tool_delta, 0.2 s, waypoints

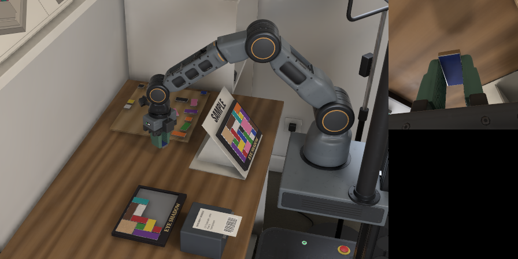R -101 1048 1453, -1 100 0, 70 0 72, 22. Base. Camera 1111, 0 57 82, 100 -1 0

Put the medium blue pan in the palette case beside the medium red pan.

R463459498501499489478 B500500500
